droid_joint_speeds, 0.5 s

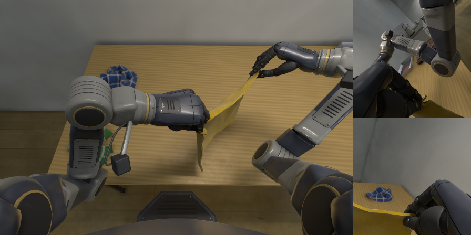R joints 24 36 16 97 72 -115 -34, 459 -231 1108, 9 57 -81, 63 60 49, 0, tips 16 43 125, 21 53 126, 3 47 126, -12 47 122, -27 49 110. L joints 14 25 -39 135 57 -91 -21, 286 -51 1108, 17 -41 -89, -6 90 -43, 0, tips 15 -40 125, 22 -50 126, 5 -49 126, -13 -47 122, -28 -49 109. Torso joints 635. Base. Head 0 60. Camera 100 -1 1479, 50 0 -87, 0 -100 0

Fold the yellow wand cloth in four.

[0.11, -0.08, -0.22, -0.05, -0.02, 0.13, -0.08, 0.99, 0.000, 0.000, 0.000, 0.000, 0.000, 0.000, 0.000, 0.000, 0.000, 0.000, 0.000, 0.000, 0.000, 0.000, 0.000, 0.07, -0.13, -0.06, -0.04, -0.08, -0.04, -0.17, 1.00, 0.000, 0.000, 0.000, 0.000, 0.000, 0.000, 0.000, 0.000, 0.000, 0.000, 0.000, 0.000, 0.000, 0.000, 0.000, -0.001, 0.000, 0.000, 0.000, 0.00, 0.00]
